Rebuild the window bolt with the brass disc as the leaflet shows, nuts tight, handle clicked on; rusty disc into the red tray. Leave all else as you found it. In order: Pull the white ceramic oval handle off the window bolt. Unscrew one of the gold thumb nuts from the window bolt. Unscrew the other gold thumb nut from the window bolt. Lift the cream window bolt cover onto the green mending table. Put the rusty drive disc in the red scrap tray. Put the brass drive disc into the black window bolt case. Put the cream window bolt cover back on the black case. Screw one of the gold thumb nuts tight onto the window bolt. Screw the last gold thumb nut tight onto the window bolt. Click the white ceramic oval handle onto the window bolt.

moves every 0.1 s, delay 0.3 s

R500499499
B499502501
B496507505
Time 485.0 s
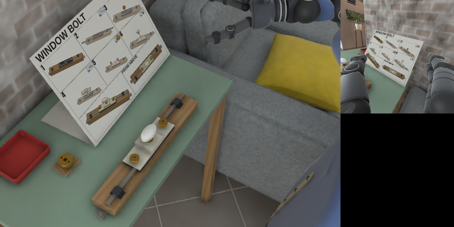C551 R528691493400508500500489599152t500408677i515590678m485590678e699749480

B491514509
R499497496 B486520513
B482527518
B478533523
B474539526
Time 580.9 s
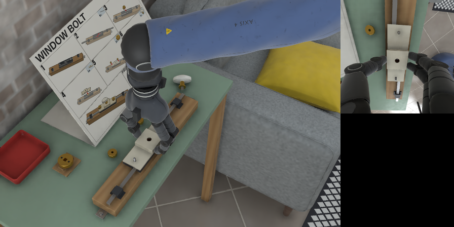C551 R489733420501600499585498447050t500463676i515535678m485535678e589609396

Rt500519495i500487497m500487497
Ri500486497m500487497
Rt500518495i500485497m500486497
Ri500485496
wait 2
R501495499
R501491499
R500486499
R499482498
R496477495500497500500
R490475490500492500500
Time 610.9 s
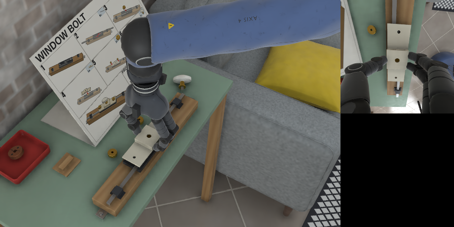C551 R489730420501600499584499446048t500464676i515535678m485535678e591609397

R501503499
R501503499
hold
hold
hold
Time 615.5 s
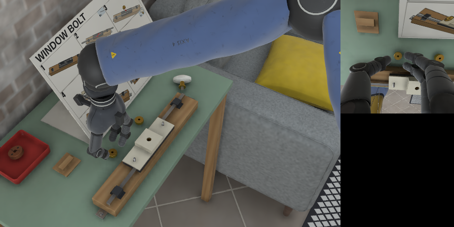C551 R464737417500600500553500585031t500473676i515526678m485526678e559597381

R501510499
R501504498
hold
hold
Rt500508500i500493500m500492500
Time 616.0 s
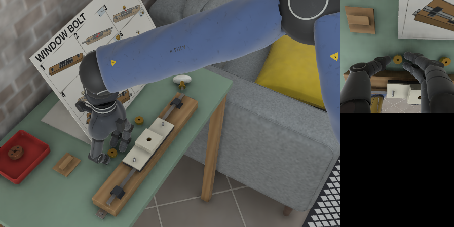C551 R464743417500600500553500585031t500473676i515526678m485526678e557600383

Rt500501500i500500501m500499500
Rt500504499i500497500m500497500
Rt500508497i500494498m500494498
Rt500510497i500492498m500492498
hold
Rt500504499i500496499
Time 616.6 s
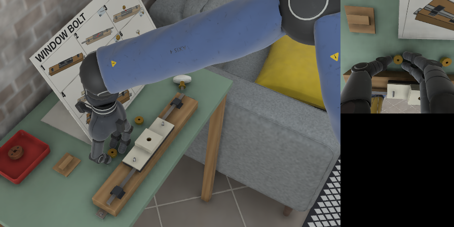C551 R464743417500600500553500585023t500477676i515523678m485523678e557600383

Rt500505499i500496499
hold
Ri500495499m500496499
Rt500506498m500495499
hold
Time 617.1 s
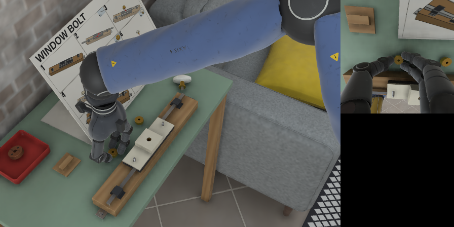C551 R464743417500600500553500585015t500481675i515520677m485519677e557600383

Rt500507498
R501492499i500494498m500494498
R501480499
R503466497500497500500
R507455494500492500500
R515459488500483500500e515477490
R525473481500471500500e520477491
R530488477500465499500e519480491
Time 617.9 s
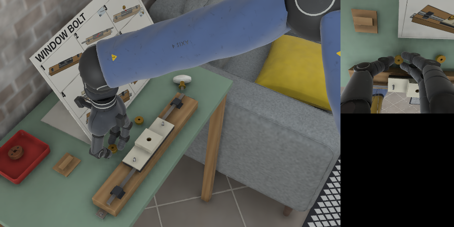C551 R464734417500600500550500587015t500482676i515519677m485519677e561593380

R529495477500466499500
R523502482500474499500
R514508489500484500500
R507510495499492500500
hold
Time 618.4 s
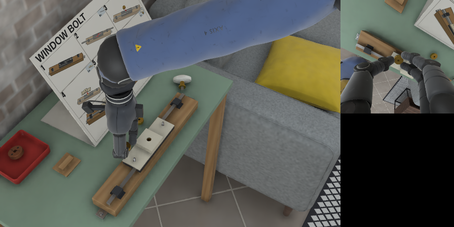C551 R477725407500600500499500600015t500482676i515519677m485519677e572581375

hold
hold
R501497498
Rt500508497
hold
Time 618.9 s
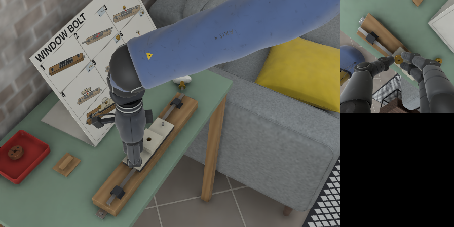C551 R480728405500600499488501599015t500482676i515519677m485519677e573582375

R501500499
R502501499
R502502499
R501502499
R500502499
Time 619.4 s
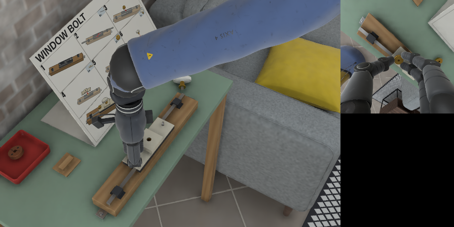C551 R480729405500600499489501599014t500482676i515519677m485519677e573582375

R501503499
R501503499
R501502499
R501501499
hold
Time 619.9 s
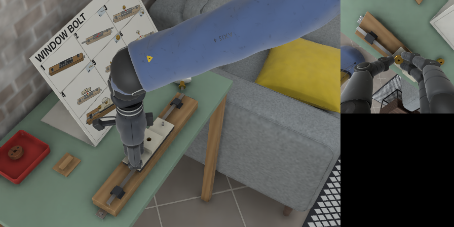C551 R480731405500600499489501599014t500482676i515519677m485519677e572583376

R501498499
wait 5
R501499499501522500500
R500499499501543499500t500510496i500493498m500493498
R500499499500552499500
R500499499500553500500
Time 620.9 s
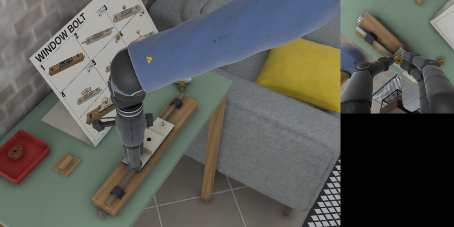C551 R480731405500600500500500600014t500482675i515519677m485519677e573584377

R501499499500554500500
R501499500500553500500
R501499500500553499500e505523517
R501499500500552499500
R501499500500551500500
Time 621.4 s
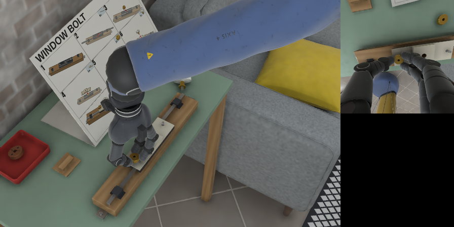C551 R479731405500600500582500557014t500482675i515519677m485518677e577593385

R502499499500551500500
R502499499500551500500
R502499499500551499500
R502499499499551499500
R502499499499550500500e503521511
